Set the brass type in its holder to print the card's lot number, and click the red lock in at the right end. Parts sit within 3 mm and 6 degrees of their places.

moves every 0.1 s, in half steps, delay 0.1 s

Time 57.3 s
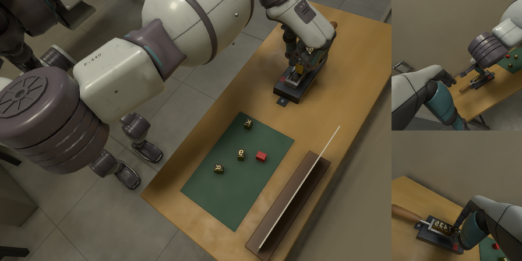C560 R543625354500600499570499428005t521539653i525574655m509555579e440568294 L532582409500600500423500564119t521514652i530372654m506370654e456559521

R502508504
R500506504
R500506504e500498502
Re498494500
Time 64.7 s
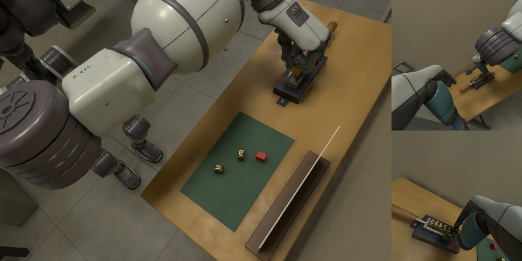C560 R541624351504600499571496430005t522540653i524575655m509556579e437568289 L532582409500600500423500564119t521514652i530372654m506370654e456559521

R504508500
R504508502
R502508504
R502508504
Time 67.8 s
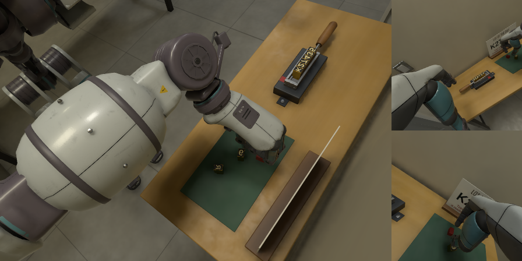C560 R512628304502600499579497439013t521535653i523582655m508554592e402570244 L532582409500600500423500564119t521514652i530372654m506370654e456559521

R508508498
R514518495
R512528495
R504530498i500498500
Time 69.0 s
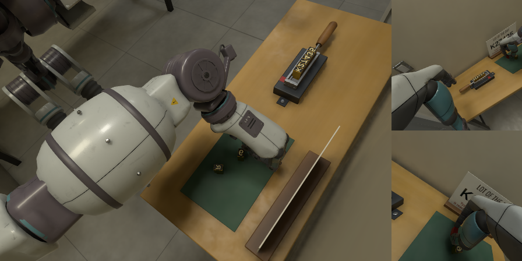C560 R514636303502600499579497439006t521539653i524575655m508555593e403574244 L532582409500600500423500564119t521514652i530372654m506370654e456559521

R500498500i502487496m500500496
R500490500t501513496i502487496m500500496e500486502
R500478502m500500496
R505466510m500500496
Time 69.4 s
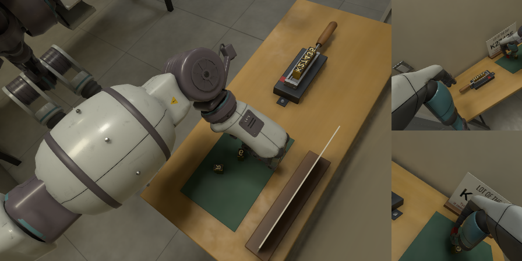C560 R514634303502600499579497439005t521539652i524574655m509555587e403573244 L532582409500600500423500564119t521514652i530372654m506370654e456559521

R511460523500502500500m500500496
R529456552498504500500
R545458581498506500500m500500496e568468568
R557464605500508500500e581474585
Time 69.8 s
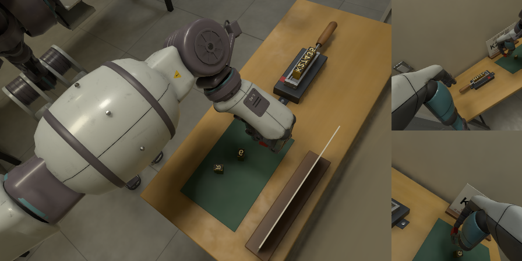C560 R518626310502600498578497437005t521539652i524574655m509555582e407570248 L532582409500600500423500564119t521514652i530372654m506370654e456559521

R559474615500510500500e586480599
R559488615500510500500t502512497m500501498e583492603
R557494607498508498500e572494602
R548500589500506498500e557502587
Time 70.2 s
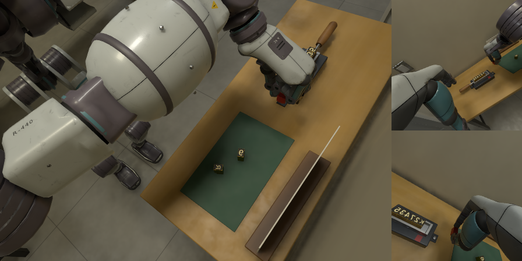C560 R529621331502600499574498433005t521539652i524574655m509555580e425565268 L532582409500600500423500564119t521514652i530372654m506370654e456560521

R537502572500506498500e543500572
R525500547e527502548
R516500529
R507500512
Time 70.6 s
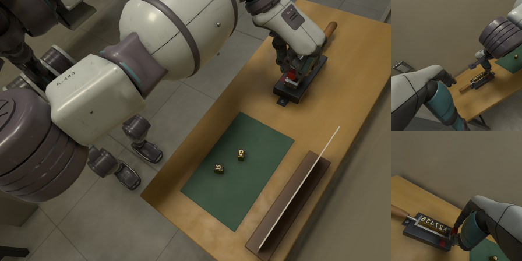C560 R537621347502600498571497429006t521539652i524574655m509556579e435565284 L532582409500600500423500564119t521514652i530372654m506370654e456560521

hold
hold
hold
hold
R496488492
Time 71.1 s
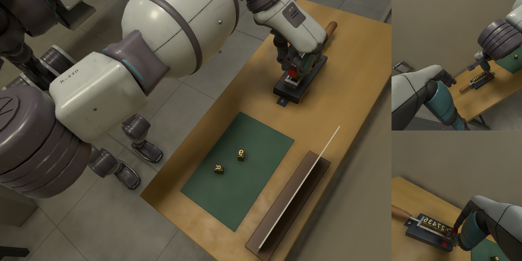C560 R538621348503600498571497430006t521539652i524574655m509556579e435566286 L532582409500600500423500564119t521514652i530372654m506370654e456560521

R485480481500502500500
R463482454498502500500
R443492427e453486427
R430498410498500502500e443488413
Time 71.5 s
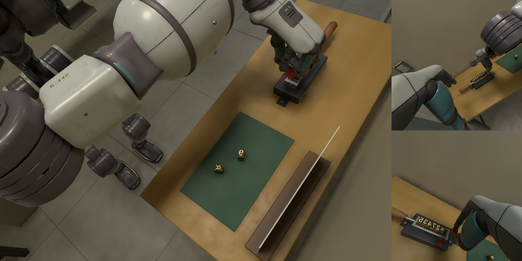C560 R536619346503600498571496429006t521539652i524574655m509556579e433564281 L532582409500600500423500564119t521514652i530372654m506370654e456560521

R428504406498502504500e439494414
R439526422e448506429
R452544441
R470556464498500504500
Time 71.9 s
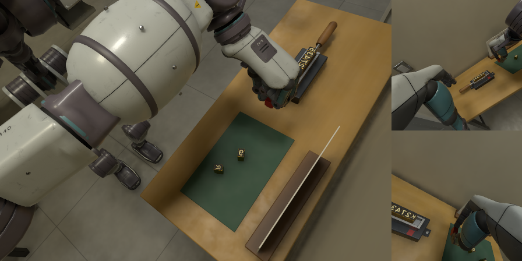C560 R520620326502600496570496429006t521539652i524574655m509556579e420563263 L532582409500600500423500564119t521514652i530372654m506370654e456559521

R485550479
R494538492
R498524496
R500510500
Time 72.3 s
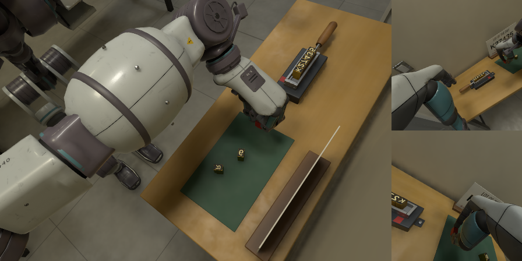C560 R516630320501600495570496429006t521539652i524574655m509556579e417569258 L532582409500600500423500564119t521514652i530372654m506370654e456559521

hold
Rt503513497
R500500500
hold
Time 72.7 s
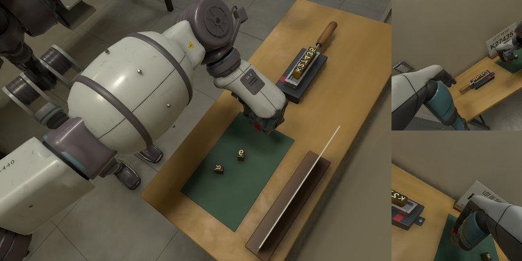C560 R516632320500600495570496429006t522539653i524574655m509556579e417569258 L532582409500600500423500564119t521514652i530372654m506370654e456559521

hold
R500506500
R500514500500502500500
R500516502
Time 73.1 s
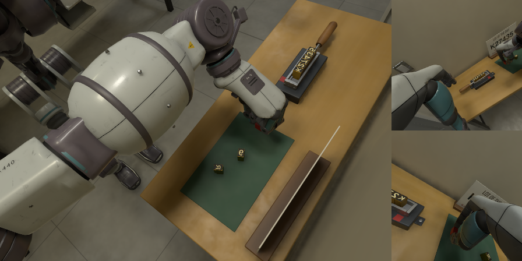C560 R516632320500600495570496429006t523539653i524574655m509556579e417570258 L532582409500600500423500564119t521514652i530372654m506370654e456559521

R502512502
R500506500
R500504498t501510497i501491497
Rt500503499i500497499e498498498
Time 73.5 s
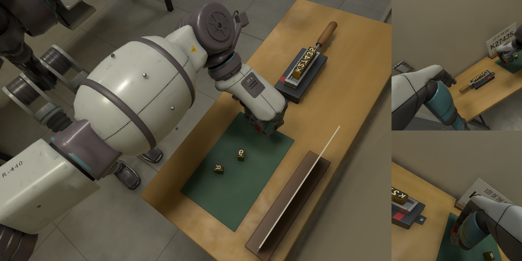C560 R516635321500600495569496428006t523539653i524574655m509556579e418571258 L532582409500600500423500564119t521514652i530372654m506370654e456559521

R500504500t500499500i500501500
hold
Rt500499500
Rt500499500i500501500
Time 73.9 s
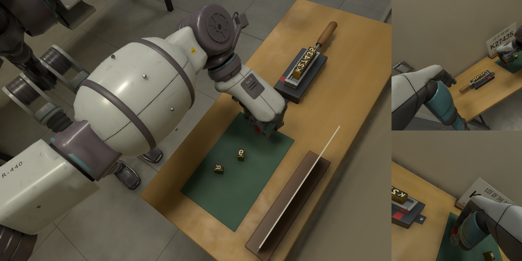C560 R516635320500600495569496428008t522538653i524576655m509556579e418571258 L532582409500600500423500564119t521514652i530372654m506370654e456559521

Rt500497500i499503500
Rt500496500i499504500
Rt500497500m500500502
Rt500499500i500503500
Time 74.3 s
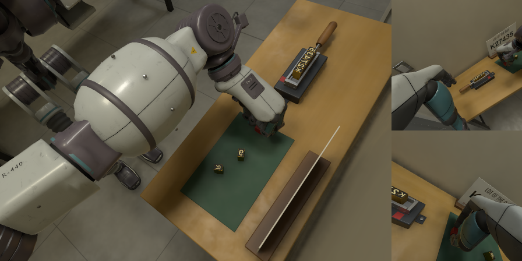C560 R516635320500600495569496428012t522535653i523579655m509556579e418571258 L532582409500600500423500564119t521514652i530372654m506370654e456559521

Rm500499508
Ri500501500m500497508
R500494500t499500500m500499509
R498482500502500500500m500500506
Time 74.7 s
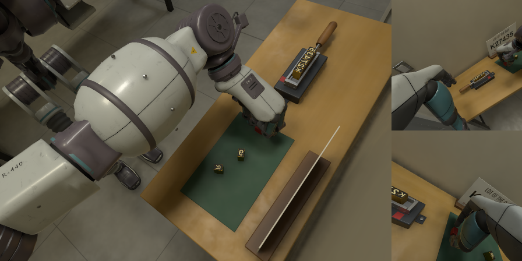C560 R516635320500600495569496428014t522534653i523582655m509554586e418571258 L532582409500600500423500564119t521514652i530372654m506370654e456559521

R494472500502498498500e492482495
R488468503504498498500m500500503
R486470505504498498500m500500502
R490482503
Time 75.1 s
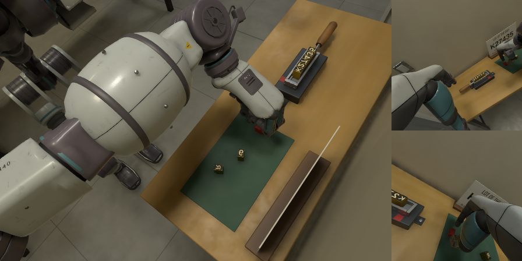C560 R515630321501600497570497429014t521534653i523582655m509554592e416569257 L532582409500600500423500564119t521514652i530372654m506370654e456560521

hold
hold
hold
hold
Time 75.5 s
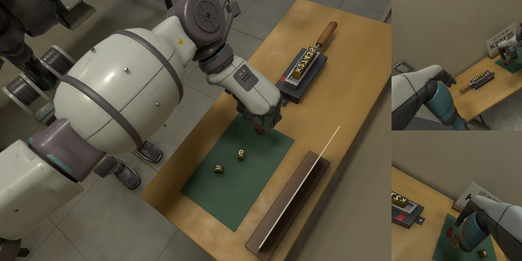C560 R513628321502600498570497429014t521534653i523582655m509554593e415568256 L532582409500600500423500564119t521514652i530372654m506370654e456560521

R508510500500510500500
R514520497502518500500
R512530499502514500500
R506530500t500501500i500498500
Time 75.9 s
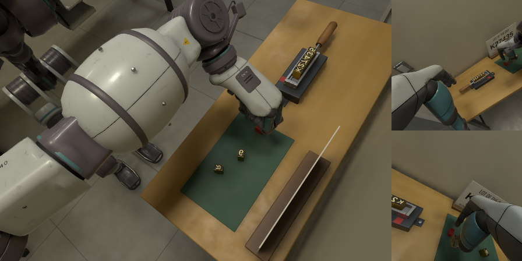C560 R515630321502600498566498425014t521534653i523582655m509554593e417570258 L532582409500600500423500564119t521514652i530372654m506370654e456560521

R502524500t500504500i500495500e504506504
R500516498i500495500
R498508500t500504500i500495500
R498506500t500503500i501495500
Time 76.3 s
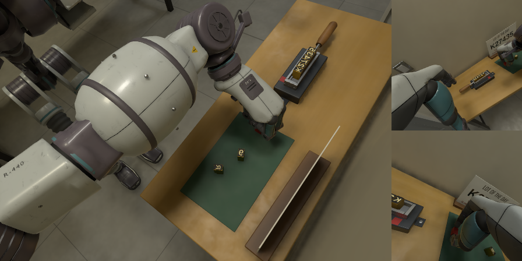C560 R516635321502600499564498423009t521537653i523578655m509554593e418572258 L532582409500600500423500564119t521514652i530372654m506370654e456559521

Rt500503500i500499500
Rt500502500i500496499
Rt501507498i502491497m500500497
Rt501512496i502485495m500499496
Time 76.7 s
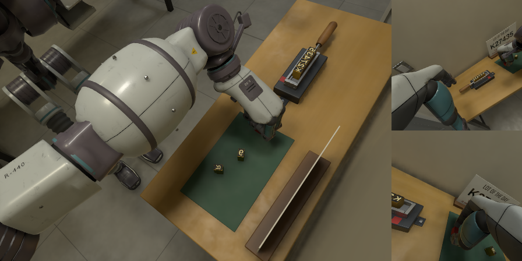C560 R515636321502600499564498423006t521539653i523576655m509554593e418572258 L532582409500600500423500564119t521514652i530372654m506370654e456559521

R500500500
R502490500t501513497i502486496m500500496
R502478502t501513497m500500496
R506466508m500500496
